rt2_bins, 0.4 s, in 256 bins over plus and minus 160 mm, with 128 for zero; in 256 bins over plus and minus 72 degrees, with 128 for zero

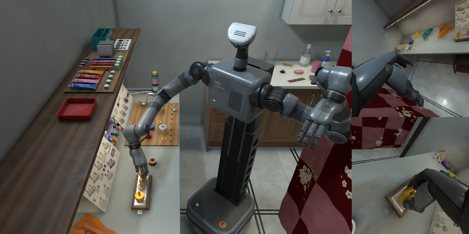R 561 -192 92, 0 2 -100, 42 91 1, 37, tips 18 21 123, 26 74 125, 6 75 125, -14 43 56. L 265 441 545, 0 0 -100, -100 0 0, 96, tips 17 13 122, 29 -106 123, 6 -107 125, -18 -107 121. Base. Camera 1124 594 1158, -58 -56 -60, -69 72 0

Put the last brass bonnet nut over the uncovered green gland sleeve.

0 129 128 128 128 129 62 196 128 124 130 128 130 128 128 129 128 128 128 128 128 128 128 128 128 128 0 128 128 128 128 128 128 128 128 128 128 128 128 128 128 128
